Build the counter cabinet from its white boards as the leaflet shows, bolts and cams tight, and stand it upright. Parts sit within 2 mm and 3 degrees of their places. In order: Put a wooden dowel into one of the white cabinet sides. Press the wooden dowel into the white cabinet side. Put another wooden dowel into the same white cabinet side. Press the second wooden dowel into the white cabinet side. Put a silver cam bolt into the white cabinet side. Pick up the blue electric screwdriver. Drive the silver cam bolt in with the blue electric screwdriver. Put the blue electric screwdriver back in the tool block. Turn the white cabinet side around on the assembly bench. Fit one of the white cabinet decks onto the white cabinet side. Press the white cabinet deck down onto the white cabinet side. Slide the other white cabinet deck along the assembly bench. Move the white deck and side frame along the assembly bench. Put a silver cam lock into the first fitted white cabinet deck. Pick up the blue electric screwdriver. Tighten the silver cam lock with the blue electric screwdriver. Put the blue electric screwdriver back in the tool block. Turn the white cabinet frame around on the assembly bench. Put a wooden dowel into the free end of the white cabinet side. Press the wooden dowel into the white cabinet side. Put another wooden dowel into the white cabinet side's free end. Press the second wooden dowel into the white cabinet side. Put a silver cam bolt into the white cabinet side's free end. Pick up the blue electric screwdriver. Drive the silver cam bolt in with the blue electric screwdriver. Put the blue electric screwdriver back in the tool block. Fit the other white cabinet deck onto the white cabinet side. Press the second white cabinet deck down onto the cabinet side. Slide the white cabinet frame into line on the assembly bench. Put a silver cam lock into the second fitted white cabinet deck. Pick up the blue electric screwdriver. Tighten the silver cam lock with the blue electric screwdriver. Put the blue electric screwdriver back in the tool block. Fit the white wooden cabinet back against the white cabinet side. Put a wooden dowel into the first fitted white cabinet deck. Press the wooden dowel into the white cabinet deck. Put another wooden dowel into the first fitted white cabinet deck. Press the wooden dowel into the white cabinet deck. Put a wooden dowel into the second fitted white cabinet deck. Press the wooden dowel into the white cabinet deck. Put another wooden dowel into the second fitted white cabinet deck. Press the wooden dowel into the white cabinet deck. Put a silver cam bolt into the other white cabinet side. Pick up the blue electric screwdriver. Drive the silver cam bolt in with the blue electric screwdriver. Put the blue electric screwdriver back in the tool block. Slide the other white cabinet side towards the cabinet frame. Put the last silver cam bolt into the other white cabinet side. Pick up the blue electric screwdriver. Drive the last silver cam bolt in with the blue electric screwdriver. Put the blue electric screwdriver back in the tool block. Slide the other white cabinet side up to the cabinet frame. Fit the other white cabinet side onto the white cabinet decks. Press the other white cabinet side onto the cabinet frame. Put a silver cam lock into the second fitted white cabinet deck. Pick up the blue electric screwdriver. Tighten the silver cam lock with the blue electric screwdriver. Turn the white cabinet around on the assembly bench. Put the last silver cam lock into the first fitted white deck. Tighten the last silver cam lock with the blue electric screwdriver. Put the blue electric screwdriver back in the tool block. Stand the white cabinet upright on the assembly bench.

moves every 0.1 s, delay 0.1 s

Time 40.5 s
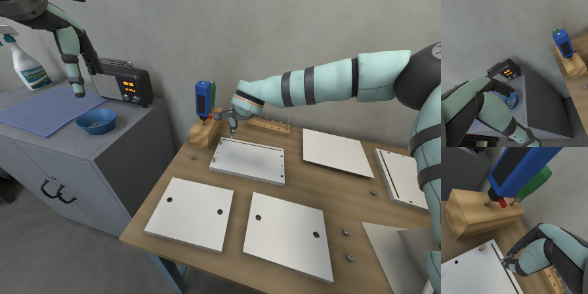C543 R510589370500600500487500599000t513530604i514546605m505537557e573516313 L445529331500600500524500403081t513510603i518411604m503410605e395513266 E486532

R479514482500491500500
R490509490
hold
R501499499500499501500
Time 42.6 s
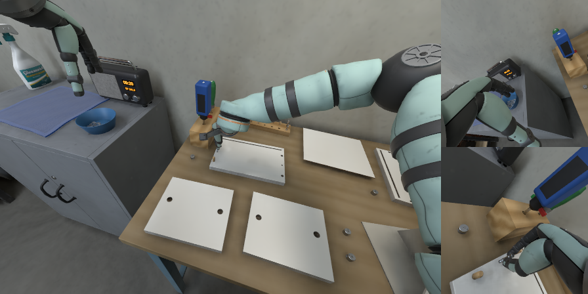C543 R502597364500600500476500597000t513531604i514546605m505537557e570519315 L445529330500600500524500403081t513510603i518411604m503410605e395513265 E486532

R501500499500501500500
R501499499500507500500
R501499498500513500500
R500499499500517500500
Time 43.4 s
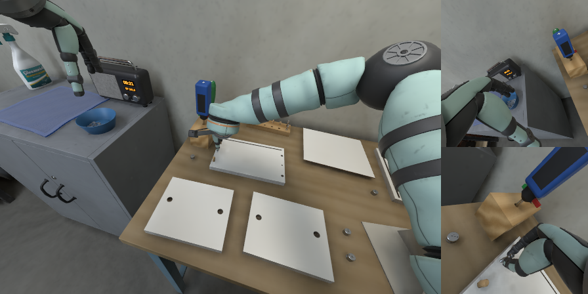C543 R503598364500600500510500600000t513531603i514546605m505537557e562518316 L445529330500600500524500403081t513510603i518411604m503410605e395513265 E486532

R500499499501517499500
R500499499501511499500
hold
hold
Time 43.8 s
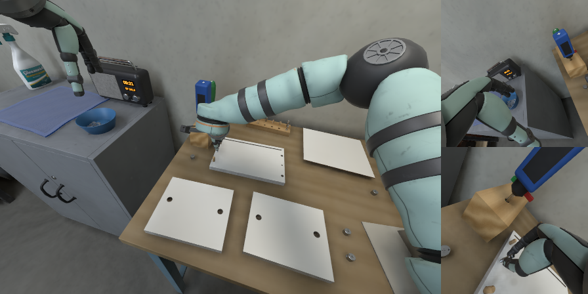C543 R503598364500600500530499596000t513531603i514546605m505537557e557518316 L445529330500600500524500403081t513510603i518411604m503410605e395513265 E486532

hold
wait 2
R501499499
hold
hold
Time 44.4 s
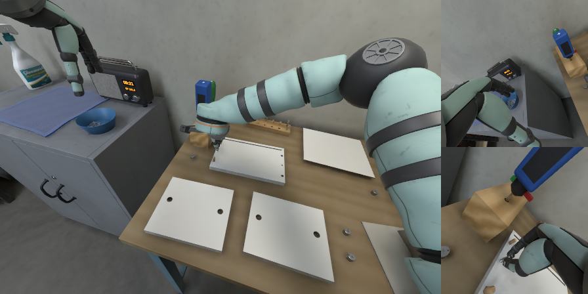C543 R503598364501600500529499596000t513531603i514546605m505537557e557518316 L445529330500600500524500403081t513510603i518411604m503410605e395513265 E486532

hold
Rt500501500i500499500
Rt500499500i500501500
Rt500498500
Rt500498500i500502500
Rt500497500i499503500
Rt500497500i499504500
Ri499506500m500500502
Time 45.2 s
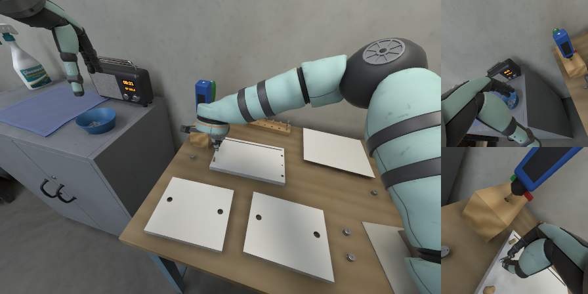C543 R503598364501600500529499596003t513527604i513549605m505537557e557518316 L445529330500600500524500403081t513510603i518411604m503410605e395513265 E486532

Rt500498500
Rt500498501m500501503
Rt500498501i500502500m500500502
R501495499m500500502
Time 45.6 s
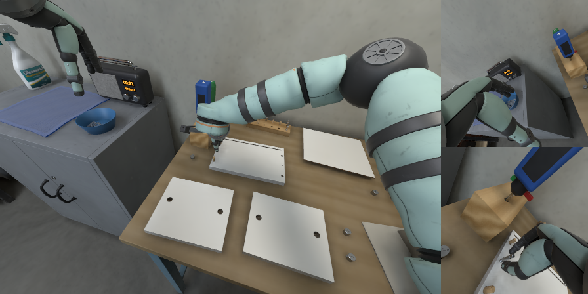C543 R503598364501600500529499596008t512525604i513554605m505537560e557518316 L445529330500600500524500403081t513510603i518411604m503410605e395513265 E486532

R501490499
R500487499m500500502
R500487499
R501491499
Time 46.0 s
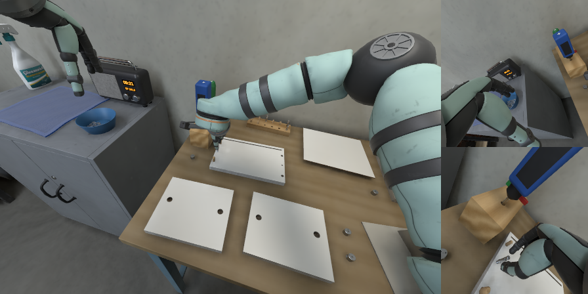C543 R503593364501600501529499596009t512524605i513554605m505537562e558516315 L445529330500600500524500403081t513510603i518411604m503410605e395513265 E486532

hold
hold
R500499499
R500497499
R500491499
